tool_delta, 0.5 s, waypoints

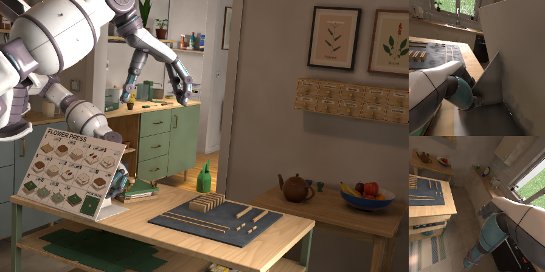R -111 155 1305, 1 100 -1, 94 -1 33, 119, tips 21 -14 152, 30 130 154, 6 130 155. L -335 620 1978, -35 73 -59, -86 0 51, 1, tips 21 -44 153, 30 -64 155, 5 -67 154. Base. Camera 687, 2 18 98, 100 -8 0

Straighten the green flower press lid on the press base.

R500500500501501500500t500500500i500500500m500500500 L500500500500500500532t500515500i499479500m500483501 B500500500
